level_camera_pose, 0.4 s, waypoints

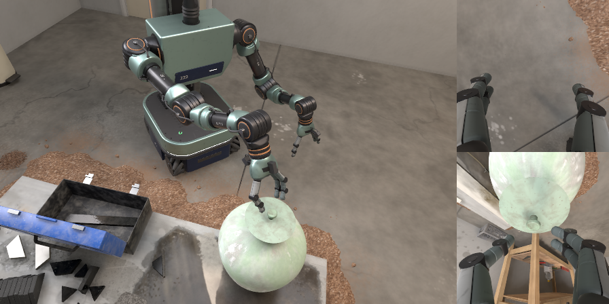R 169 700 447, 30 85 -44, 75 8 66, 60, tips 0 -39 145, 12 38 146, -12 38 146. L 436 978 936, 23 96 -12, -83 14 -54, 126, tips 0 75 145, 12 -74 147, -12 -74 147. Camera 1226, 5 74 67, 100 -6 0
R542675362530585456575508566060t500500500i500500500m500500500 L609745484523596488417514446126t500500500i500500500m500500500

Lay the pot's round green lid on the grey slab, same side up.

R542675361530585456575507565058t500502500i500498500m500498500 L609744484
